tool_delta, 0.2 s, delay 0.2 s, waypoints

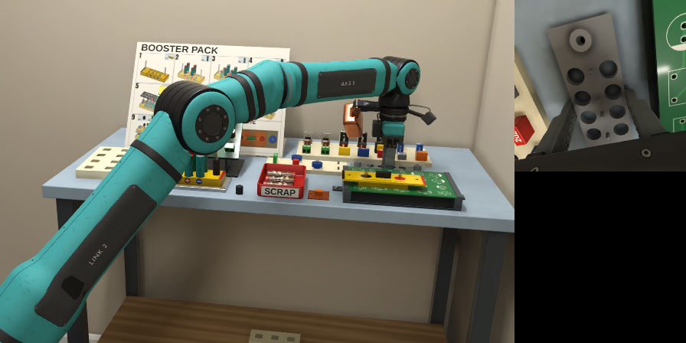R 330 446 1396, 0 100 0, -12 0 -99, 59. Camera 1312, 1 32 95, 100 -3 0

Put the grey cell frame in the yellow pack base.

R490501471500501501490
